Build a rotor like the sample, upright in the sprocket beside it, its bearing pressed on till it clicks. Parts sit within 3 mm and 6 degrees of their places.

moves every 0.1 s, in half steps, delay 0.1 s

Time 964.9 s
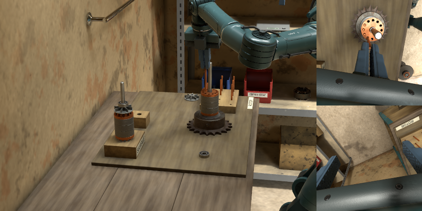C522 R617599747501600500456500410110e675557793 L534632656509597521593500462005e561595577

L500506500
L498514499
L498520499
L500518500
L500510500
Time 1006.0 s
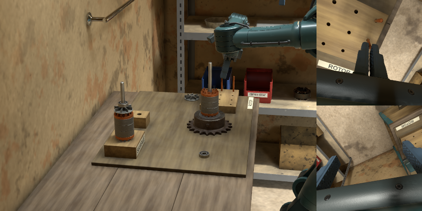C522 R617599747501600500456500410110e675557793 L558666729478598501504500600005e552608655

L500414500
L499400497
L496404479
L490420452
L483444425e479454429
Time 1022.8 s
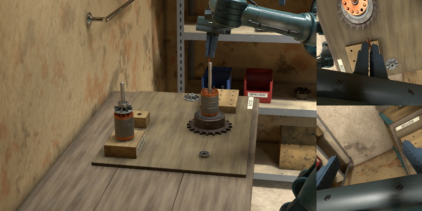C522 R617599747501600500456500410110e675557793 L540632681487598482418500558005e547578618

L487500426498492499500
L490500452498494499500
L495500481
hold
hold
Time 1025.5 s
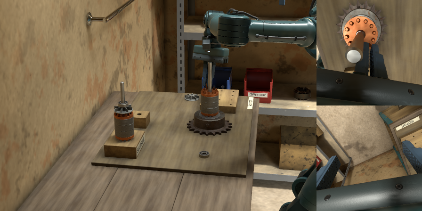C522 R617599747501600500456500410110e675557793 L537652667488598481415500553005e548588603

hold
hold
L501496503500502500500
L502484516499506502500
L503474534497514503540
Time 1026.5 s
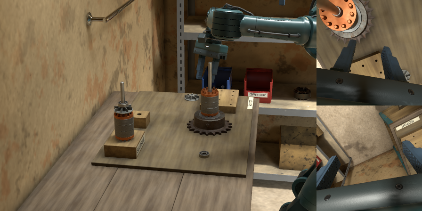C522 R617599747501600500456500410110e675557793 L536653682479596480433500574050e546587616

L490526557494534508500
L490528557496534509500
L488526558496536509500
L489526559497536507500e504504550
L489526559499534508500
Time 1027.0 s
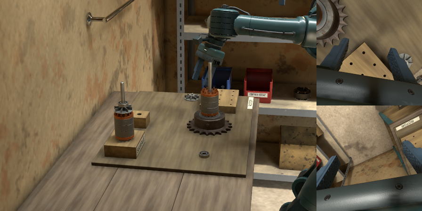C522 R617599747501600500456500410110e675557793 L533660698465592485461500592069e545590632

L489524559498534510500
L489526559498534510500
L490526561500534509500
L491526560500536509500
L491526560500536511500
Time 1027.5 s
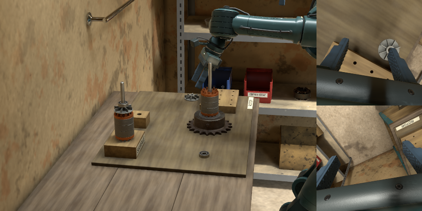C522 R617599747501600500456500410110e675557793 L530668715454589497494500600069e547594644

L491526560502534510500
L493522551503528508500
L494516539501522507500
L497508521500512504500
hold
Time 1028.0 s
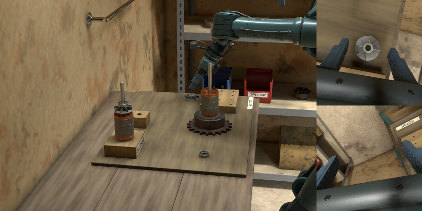C522 R617599747501600500456500410110e675557793 L528673728448585511520500598069e550598652

L500500500
hold
L498504499
L491524500
L487544501
L491552500
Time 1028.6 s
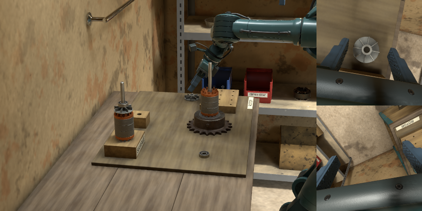C522 R617599747501600500456500410110e675557793 L527677728448585511521500598069e550600653

L496544498
L500524500
L500508500
L500500500
hold
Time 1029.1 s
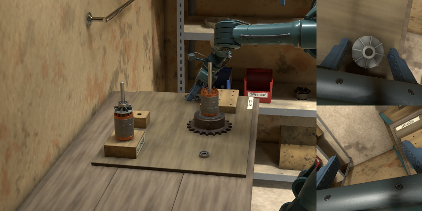C522 R617599747501600500456500410110e675557793 L526685728448585511521500598069e551606654

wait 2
L500500500500500500460
L500500500500500500460
L500500500500500500460
L500500500500500500460
L500500500500500500490
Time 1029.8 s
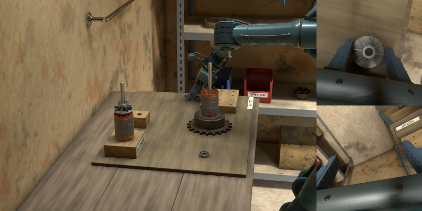C522 R617599747501600500456500410110e675557793 L526685728448585511521500598055e551606654

L500500500500500500490
L501482498500500500490
L501448494500502500500e492460488
L503422479501508498500
L508416458501516498500
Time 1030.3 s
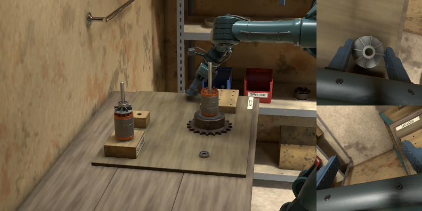C522 R617599747501600500456500410110e675557793 L526677727448585512522500598055e550602653

L511420441500520500500
L510424432500524500500
L511424431498526499500
L513424431498526499500e504448401
L514426429500526500500e513454401
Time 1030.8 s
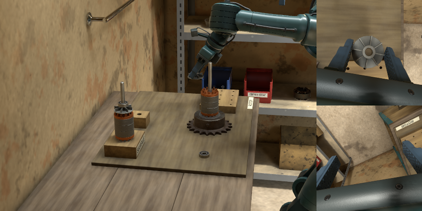C522 R617599747501600500456500410110e675557793 L529655710452585523543500591055e546586629

L514426429500526500500
L512424429500526500500
L512426429498526499500
L513430427498526499500
L514432423500526500500
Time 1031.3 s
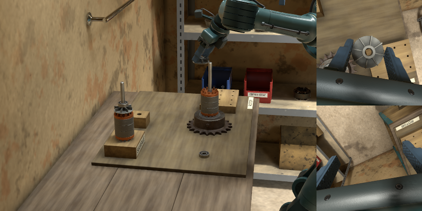C522 R617599747501600500456500410110e675557793 L533634690459585534563500577055e552577600

L516444415500528500500
L517462407498530499500
L515482412498528499500
L513504425500524500500
L509512449500516500500
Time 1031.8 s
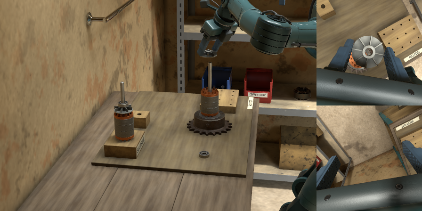C522 R617599747501600500456500410110e675557793 L537623667469585543581500558055e567584571

L503508477
hold
hold
hold
L500514500
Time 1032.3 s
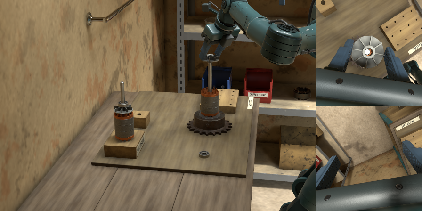C522 R617599747501600500456500410110e675557793 L538625662471585545584500554055e573589565

L500532500498500499500
L498552499
L500568500
L500578500e501510498
L500580500
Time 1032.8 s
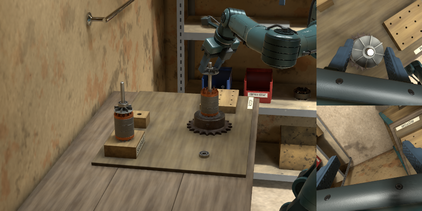C522 R617599747501600500456500410110e675557793 L538638662471585544584500554055e573591565

L500560500
L500538500
L500516500
hold
hold
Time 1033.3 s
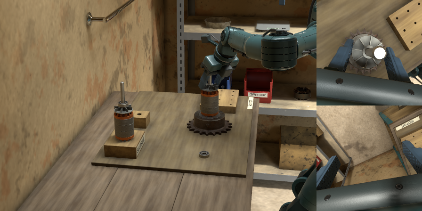C522 R617599747501600500456500410110e675557793 L538650662471585544584500554055e572593565

L500500500500500500514
hold
hold
hold
L508488486
L522468460
